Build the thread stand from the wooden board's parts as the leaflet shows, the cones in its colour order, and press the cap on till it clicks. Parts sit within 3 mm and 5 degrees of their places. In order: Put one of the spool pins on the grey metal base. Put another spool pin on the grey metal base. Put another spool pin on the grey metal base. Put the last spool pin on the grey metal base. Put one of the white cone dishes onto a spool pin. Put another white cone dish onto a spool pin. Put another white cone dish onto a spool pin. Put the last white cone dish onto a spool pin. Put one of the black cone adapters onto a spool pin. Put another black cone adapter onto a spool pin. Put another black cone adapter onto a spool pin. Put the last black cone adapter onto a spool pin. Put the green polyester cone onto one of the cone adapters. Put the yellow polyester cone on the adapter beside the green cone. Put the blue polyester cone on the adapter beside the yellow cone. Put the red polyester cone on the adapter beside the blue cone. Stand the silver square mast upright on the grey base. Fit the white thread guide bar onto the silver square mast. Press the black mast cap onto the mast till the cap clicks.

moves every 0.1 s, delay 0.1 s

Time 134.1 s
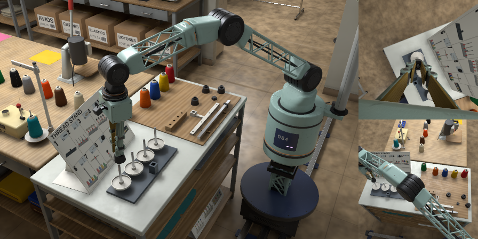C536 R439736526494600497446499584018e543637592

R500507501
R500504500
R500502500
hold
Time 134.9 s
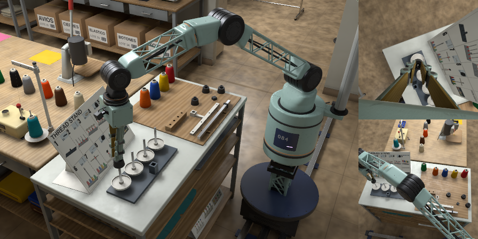C536 R439737526491599495446500584018e545634593

hold
hold
hold
hold
R499501500
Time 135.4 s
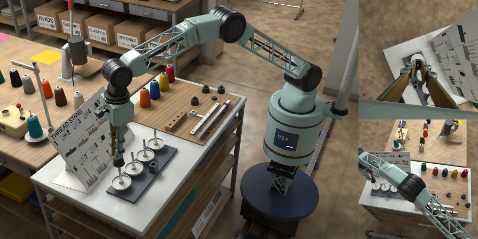C536 R439737526491599495446500584018e545633593

R499502499
R499503499
R500504500
R500505500
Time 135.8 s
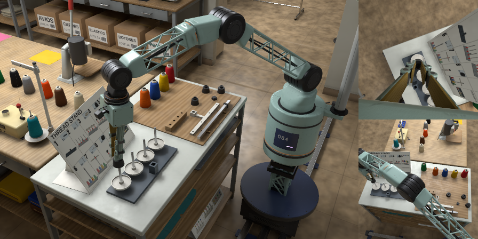C536 R439738526491599495446500584018e545634593

R500506500
hold
hold
hold
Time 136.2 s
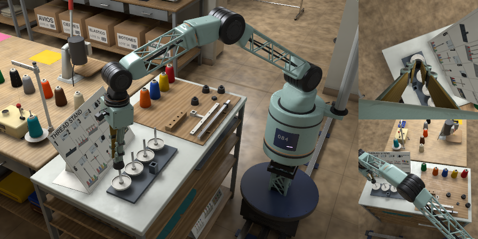C536 R439740526491599495446500584018e545634593

hold
R500510500
R500520500
R500528499
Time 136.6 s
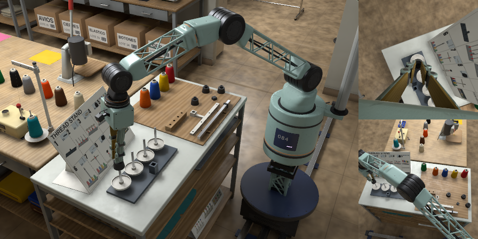C536 R439744526491599495446500584018e544636593

R501528499
R501527500
R500524500
R500518500
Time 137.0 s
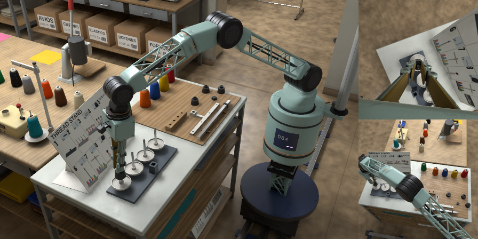C536 R439756526491599495446500584018e542639591

R500513500
R500507500
R500504500
hold
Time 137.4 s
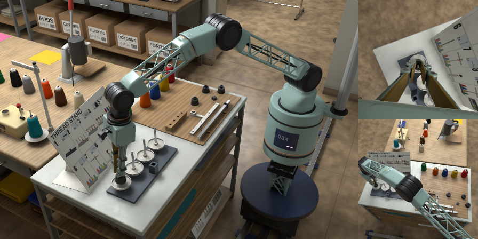C536 R439760526491599495446500584018e542640591

hold
R500500500500500500517
hold
hold
hold
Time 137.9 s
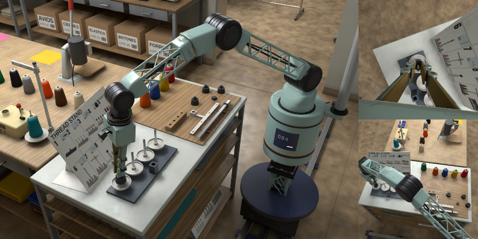C536 R439760526491599495446500584026e542640591

hold
hold
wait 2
R500489500
R500477500
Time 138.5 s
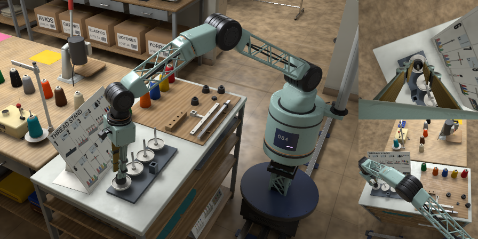C536 R439760526491599495446500584036e542639591

R502461502500501500500
R503455506
R510459519500503500500
R516472533501505499500
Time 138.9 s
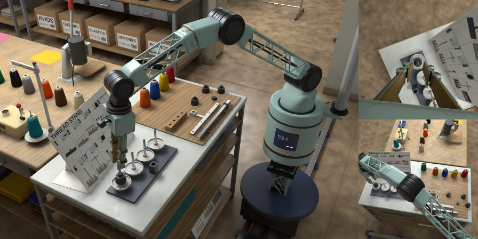C536 R440743528490599494447500585036e547630595

R521487543501506499500
R524498547501506498500
R525504549501507498500
R524504549501507498506
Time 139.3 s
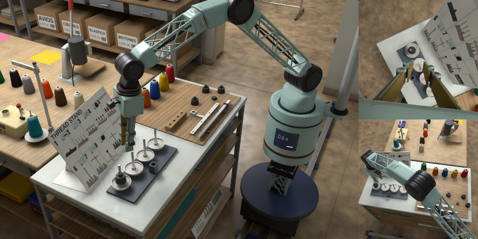C536 R450738547490599495455500589036e556613608

R525504548502507497500
R524504548502507497500
R524504548502507497500
R524503549502507497500
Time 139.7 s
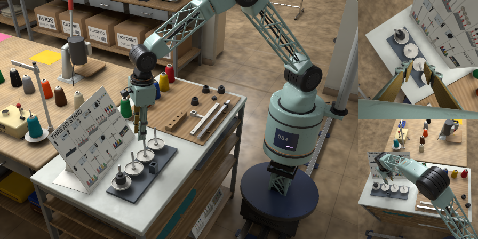C536 R461740568491600496465500594042e564602620

R524504548502507497500
R524504548502507498500
R524504548502507498500
R525504548502507497500
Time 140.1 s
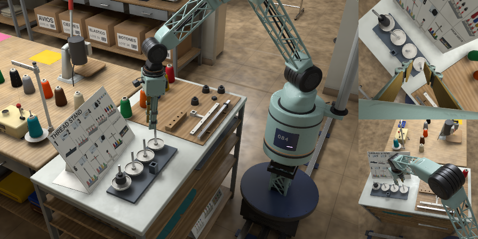C536 R472742590492600497475501597042e572593631

R524505548502507497500
R524504548502507498500
R524504547502507498500
R524504548502507497500
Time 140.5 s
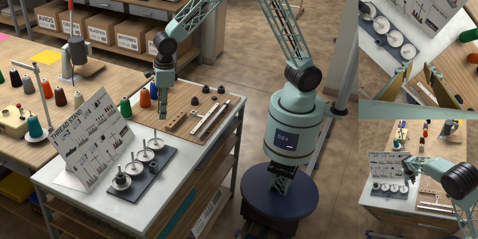C536 R483744611493600498486501599042e579587641

R524504549502506497500
R524504548502506498500
R524504548502507498500
R523505548502507497500
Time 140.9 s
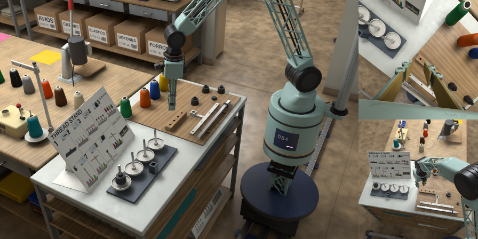C536 R494746632495600499496501600042e585582652

R524504548502507497500
R524504548502507498500
R523504548502507498500
R524505549502507498500
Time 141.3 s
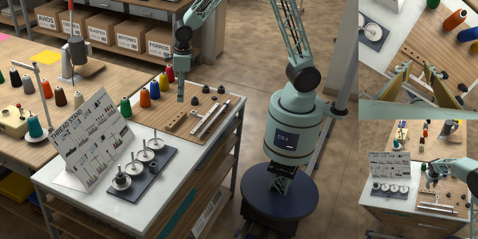C536 R504748654497600499506501600042e591579661

R524505548502507498500
R524504548502507498500
R523505548502507497500
R522509547502507497500
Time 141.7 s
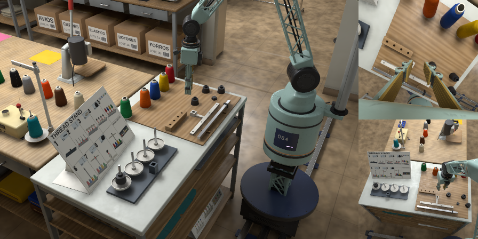C536 R515750675498600498517502598042e596577671

R517520536502505498500
R511531524503503499500
R505528512
R501519504
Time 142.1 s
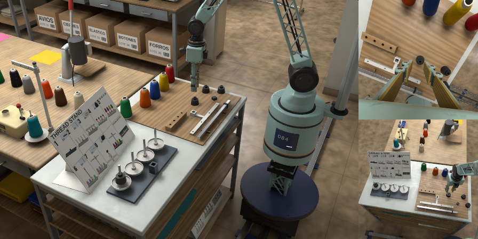C536 R522760689499600499524501597042e590580677

R499510500502500499500
R499506500
hold
hold
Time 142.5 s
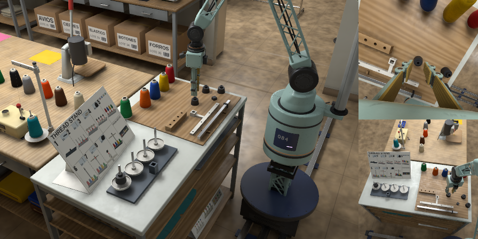C536 R522764689500600500524500597042e587581677

hold
hold
R499510500
R499519500
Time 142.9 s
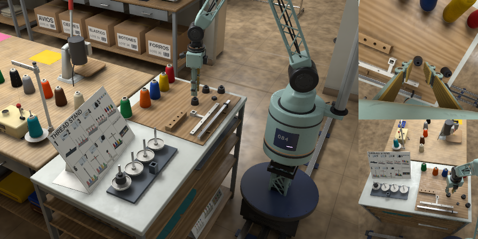C536 R522765689500600501524499597042e585582677

R499520500
R501514500
R501509500
R500505500
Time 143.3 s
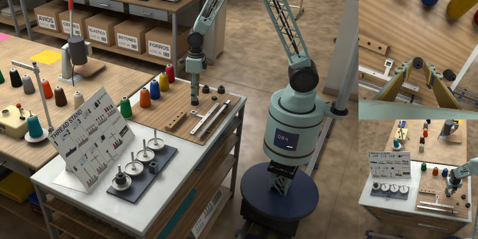C536 R522773689501600501524499597042e579585678

hold
hold
R499500500500500500460
R499500500500500500460
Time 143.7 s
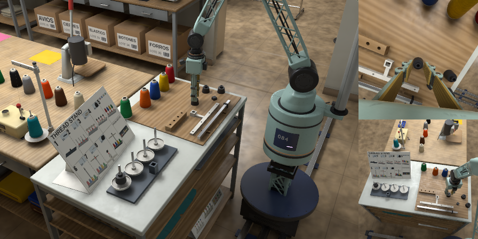C536 R522773689500600501524499597042e579586678

R500500500500500500460
hold
R500500500500500500468
hold
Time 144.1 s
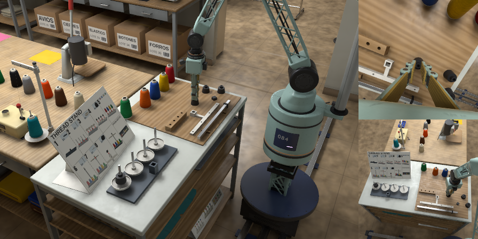C536 R522773689500600501524499597019e579586678

R500498500
R500490500
R499479498
R494472487500498500500
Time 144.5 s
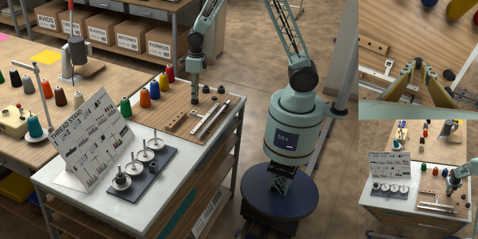C536 R522768689500600501524499597018e583583677

R487470473500496500500
R481477462500494499500
R478484456499492499500
R476488453498492500500
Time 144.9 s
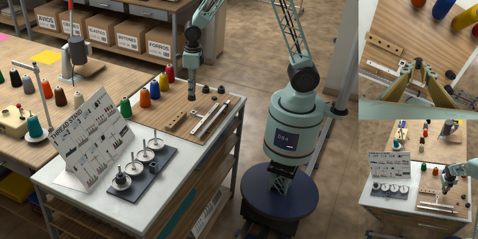C536 R514757674501600502515498599018e588581668

R476487453498492501500
R476488453498492501500
R477488453497493500500
R477487453497493500500
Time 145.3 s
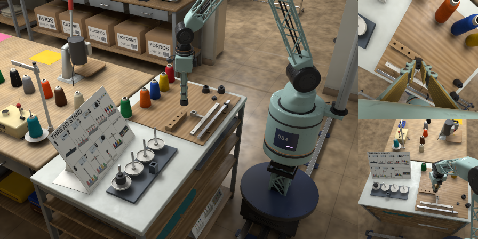C536 R504751653501600502504498600018e585582658

R477488453498492500500
R476488453498492500500
R476488453498492501500
R477488453498492501500
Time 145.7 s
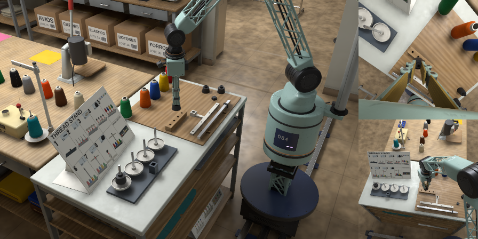C536 R494745633501600502492498600018e581585649

R477488453498493501500
R476488453498493500500
R476488453498492500500
R476489453498492501500
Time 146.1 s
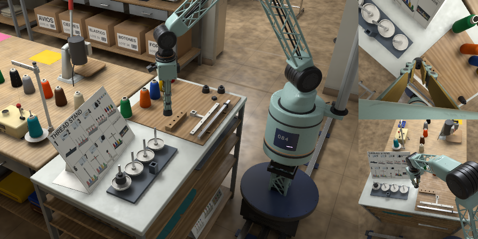C536 R483739613501600502480498598018e576589640

R477488453498492501500
R477488453498492501500
R476489453498492500500
R476489453498493501500
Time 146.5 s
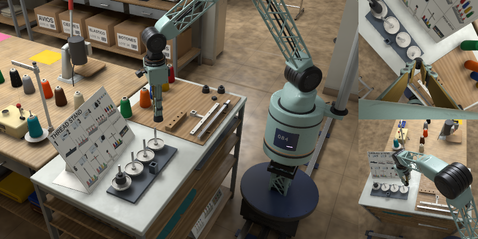C536 R473733592501600502469499595018e570595630

R476489453498493501500
R477488453499492501500
R476489453499492501500
R476489453499492501500
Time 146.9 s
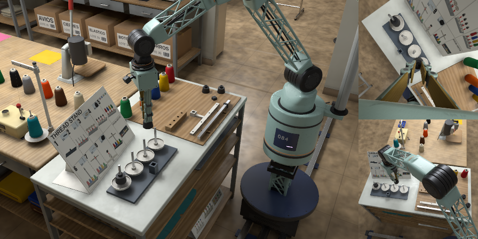C536 R463728572501600502458499591018e562604619

R476490453498493501500
R477496453498493501500
R478505456499493501500
R483523467499494501500
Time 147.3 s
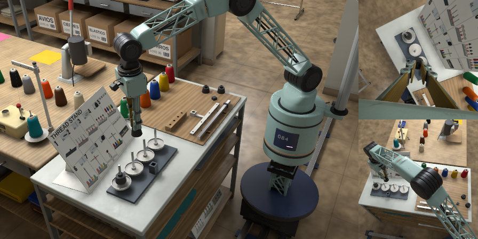C536 R453725552501600502449499586018e553617607

R490536482
R496532493
R499519498
R500510500
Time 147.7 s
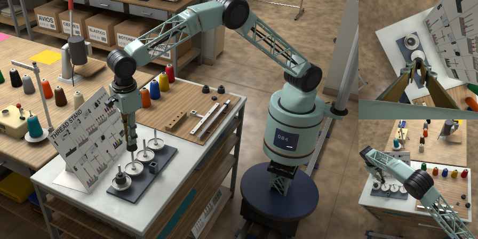C536 R450737547501600501446499584018e549623603

R500506500
hold
R500501500
R500501500
hold
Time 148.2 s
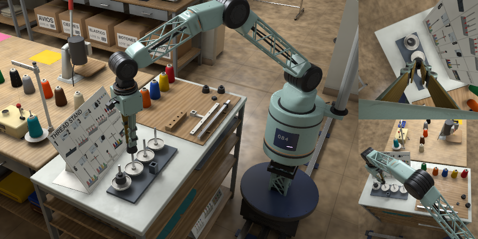C536 R450738547500600501446500584018e549623603

R500501500
R500503500
R500505500
R500506500
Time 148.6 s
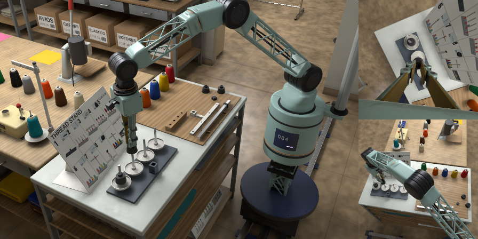C536 R450739547500600501446500584018e549623603

R500506500
R500504500
hold
hold
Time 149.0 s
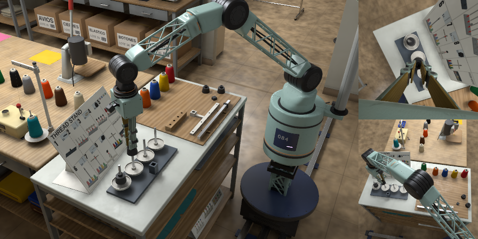C536 R450742547501600501446500584018e548624603

R500509500
R500520500
R499527500
R500527500
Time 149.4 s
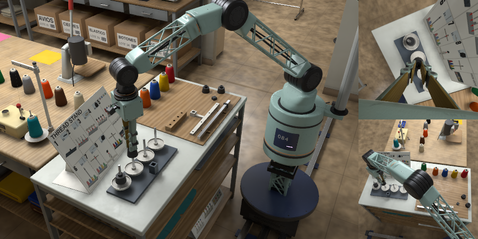C536 R450747547501600501446500584018e547626602

R500527499
R500525499
R500519500
R500512500
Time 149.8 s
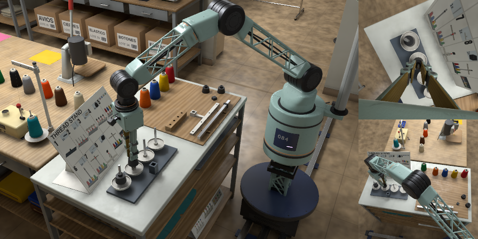C536 R450759547501600501446500584018e544630600

R501507500
R500504500
hold
hold
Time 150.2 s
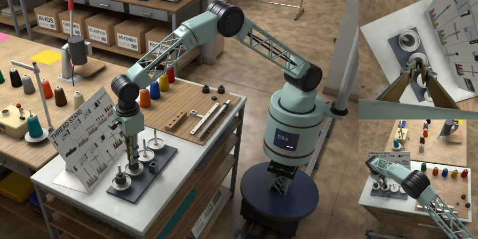C536 R450762547500600501446500584018e544630600

hold
hold
R500501500500499500517
hold
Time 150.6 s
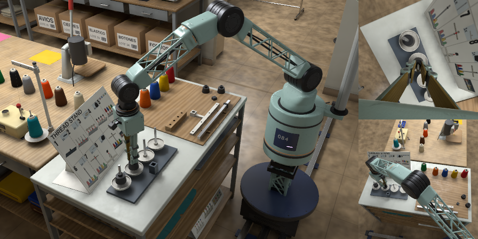C536 R450762547500600501446500584018e544630600

hold
hold
hold
hold
hold
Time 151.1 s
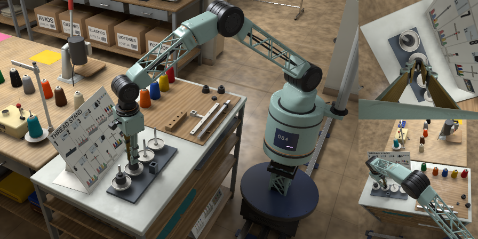C536 R450762547500600501446500584033e544630600

hold
hold
hold
R500489500
R500476500
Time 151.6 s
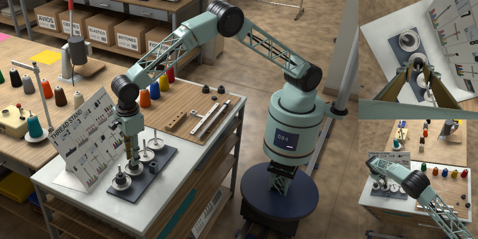C536 R450761547500600501446500584036e544630600

R501461502500501500500
R503455506
R510460519500503499500
R516472533500506499500
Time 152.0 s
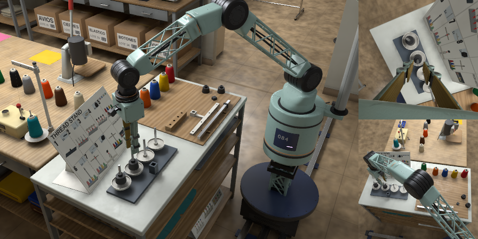C536 R452743551500600500448500585036e550621605

R521488543500508499500
R524498546500508499500
R524504547501508499500
R524504548501508499506
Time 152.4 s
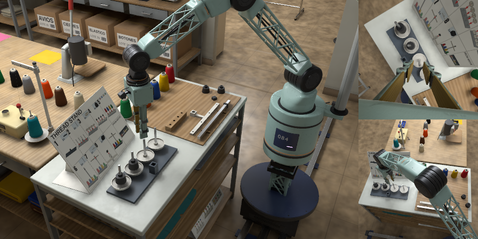C536 R462741571499600499458500591036e559606618

R524504548501509499500
R525504548501509499500
R525504548502508498500
R524504548502508498500
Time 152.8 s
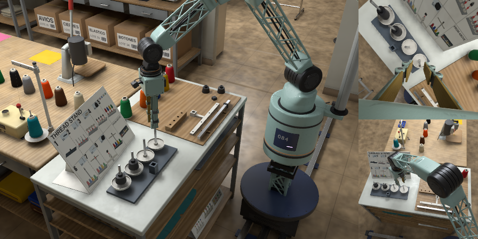C536 R473742592499600499471501596042e568596630

R523504548502508498500
R524504548502508499500
R524504547501508499500
R524504548501509499500
